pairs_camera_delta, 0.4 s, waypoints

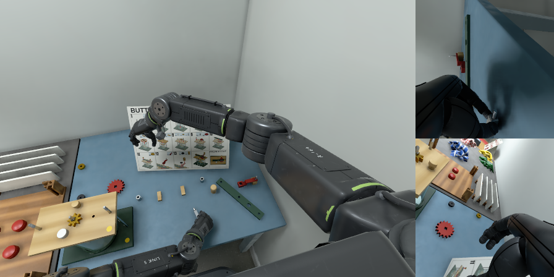R -221 17 695, -4 63 77, -99 -10 3, 46, tips 13 10 104, 20 68 105, 5 69 105, -9 34 55, -18 33 50. L -31 316 765, -33 0 95, -87 38 -30, 1, tips 13 -29 104, 14 -48 105, 5 -37 59, -9 -34 53, -18 -33 48. Base. Camera 809, 0 -62 -79

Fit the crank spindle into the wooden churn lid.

R: position x=+0 y=+0 z=+0 grip=-1 thumb thumb_x=+0 thumb_y=+0 thumb_z=+0 index index_x=+0 index_y=+1 index_z=+0 ring ring_x=+0 ring_y=+0 ring_z=-1 little little_x=+0 little_y=+0 little_z=+0 | L: position x=+0 y=-15 z=-20 grip=-1 thumb thumb_x=+1 thumb_y=-10 thumb_z=-3 index index_x=+2 index_y=+10 index_z=-4 middle middle_x=+0 middle_y=+0 middle_z=-4 ring ring_x=+0 ring_y=+0 ring_z=-3 little little_x=+0 little_y=+0 little_z=-3 | base forward=+0 left=+0 turn_left=+0.0
